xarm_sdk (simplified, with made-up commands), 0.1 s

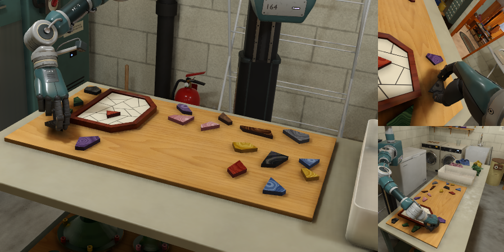R 501 -619 43, 0 -1 -100, 91 42 0, 41, tips 15 19 124, 24 74 125, 6 76 125, -10 41 57, -21 40 52. Base. Camera 1779 -362 656, -90 6 -43, 3 100 7
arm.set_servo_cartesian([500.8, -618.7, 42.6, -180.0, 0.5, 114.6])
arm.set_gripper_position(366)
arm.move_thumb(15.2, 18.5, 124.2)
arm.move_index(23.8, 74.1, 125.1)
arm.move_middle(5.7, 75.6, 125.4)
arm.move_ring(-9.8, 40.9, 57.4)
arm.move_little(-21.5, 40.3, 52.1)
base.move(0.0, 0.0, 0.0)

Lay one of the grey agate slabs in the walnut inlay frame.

arm.set_servo_cartesian([491.4, -609.8, 62.7, -179.9, 0.2, 120.4])
arm.set_gripper_position(236)
arm.move_thumb(15.3, 24.3, 123.2)
arm.move_index(22.9, 73.2, 125.1)
arm.move_middle(6.3, 71.1, 124.4)
arm.move_ring(-9.8, 41.9, 57.3)
arm.move_little(-21.1, 40.3, 52.0)
